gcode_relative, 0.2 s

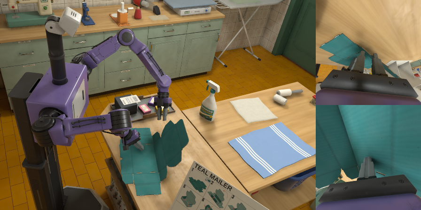R 432 82 866, 61 14 -78, -76 -17 -62, 0. L 530 242 962, 7 -52 -85, 89 -35 29, 24. Base. Camera 495 -1104 2111, 0 79 -62, 99 7 9

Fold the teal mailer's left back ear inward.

T2 G91 G1 X-0.7 Y0.6 Z-18.5 A-2.6 B-11.6 C-12.0 S24.0
